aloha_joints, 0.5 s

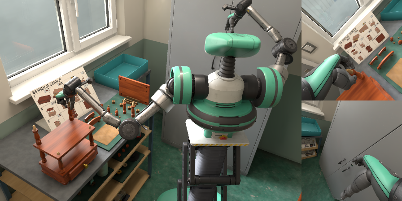R joints 113 37 -74 79 -103 94 -140, 556 -168 571, 0 0 -100, 100 0 0, 96, tips 15 -12 123, 21 106 124, 4 106 125, -13 107 122, -28 104 102. L joints -32 42 91 91 55 -89 -16, 107 759 302, 2 1 -100, -73 -68 -2, 19, tips 16 -33 122, 23 -69 125, 3 -67 122, -10 -40 66, -22 -39 60. Torso joints 365. Base. Camera -998 390 1112, 82 -4 -57, -3 -100 3
[-0.563, 0.729, 1.585, 1.595, 0.956, -1.551, -0.277, 0.20, 0.016, -0.033, 0.122, 0.023, -0.069, 0.125, 0.003, -0.067, 0.122, -0.010, -0.040, 0.066, -0.022, -0.039, 0.060, 1.975, 0.643, -1.286, 1.381, -1.799, 1.647, -2.441, 1.00, 0.015, -0.012, 0.123, 0.021, 0.106, 0.124, 0.004, 0.106, 0.125, -0.013, 0.107, 0.122, -0.028, 0.104, 0.102, 0.365, 0.000, 0.000, 0.000]

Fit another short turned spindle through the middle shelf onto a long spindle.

[-0.568, 0.749, 1.600, 1.592, 0.959, -1.571, -0.270, 0.33, 0.015, -0.023, 0.124, 0.023, -0.071, 0.125, 0.005, -0.071, 0.124, -0.010, -0.040, 0.066, -0.021, -0.039, 0.060, 1.975, 0.643, -1.286, 1.381, -1.799, 1.647, -2.441, 1.00, 0.015, -0.012, 0.123, 0.021, 0.106, 0.124, 0.004, 0.106, 0.125, -0.013, 0.107, 0.122, -0.028, 0.104, 0.102, 0.365, 0.000, 0.000, 0.000]
